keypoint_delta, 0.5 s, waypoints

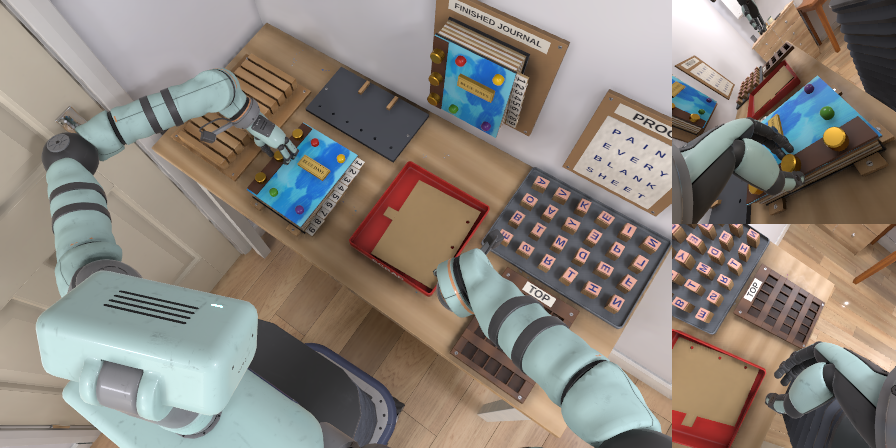R 73 866 227, -38 71 59, 39 71 -59, 20, tips 13 23 104, 20 56 105, 5 56 105. L -245 969 545, -1 100 -1, -92 -1 38, 27, tips 14 -20 105, 21 -59 105, 5 -59 105. Base. Camera 1029, -12 92 36, 99 12 0

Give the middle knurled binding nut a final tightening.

R501501500498496504502502498t500499500i500500500m500501500 L501500501508500493494499505t499495500i499505500m500504500 B500500500
